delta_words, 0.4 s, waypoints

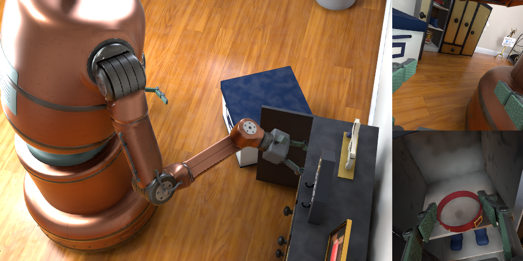R 311 1500 886, 88 41 -24, -26 0 -96, 77. L -274 1672 1258, 63 7 -77, -77 -7 -64, 138. Camera 1877, -5 82 57, 100 6 0

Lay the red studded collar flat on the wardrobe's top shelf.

R right 37 down 17 near 10 tipaway 0 close 27 L right 0 tipaway 0
